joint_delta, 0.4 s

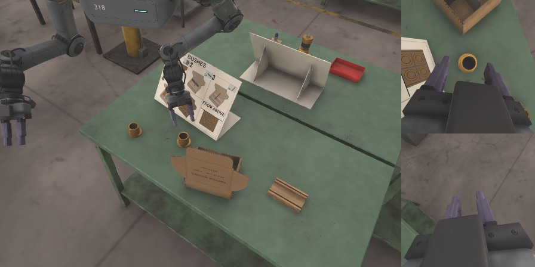R joints -17 10 23 126 -56 -44 36, 453 -297 328, 76 20 -61, 26 -97 0, 32. L joints -48 16 -48 115 69 -28 16, 106 183 134, 46 27 -85, 52 -86 0, 68. Torso joints 719. Base. Camera 923 388 1093, -62 -10 -78, -17 99 1

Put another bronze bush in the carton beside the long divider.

R501500500501499500502500 L481424490471535549495500 B500500500
